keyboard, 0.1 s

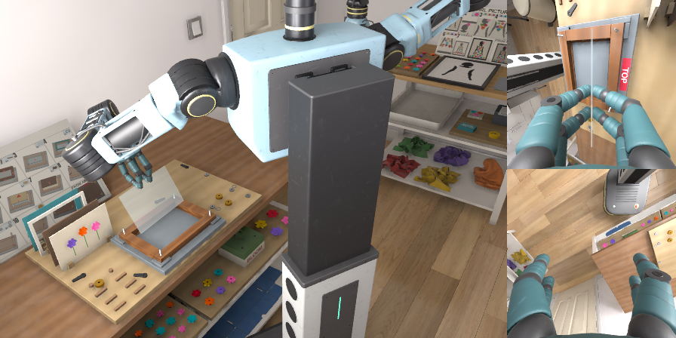R 294 479 1332, 0 100 0, -90 0 -43, 112, tips 19 -66 131, 19 66 131, -19 66 131, -19 -66 131. L -354 723 1052, 39 89 -24, -69 46 56, 0, tips 19 6 130, 19 -6 130, -19 -5 130, -19 6 130. Base. Camera 904, -2 55 83, 100 4 0

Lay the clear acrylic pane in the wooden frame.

L> d7 f2 s5 k1 l2
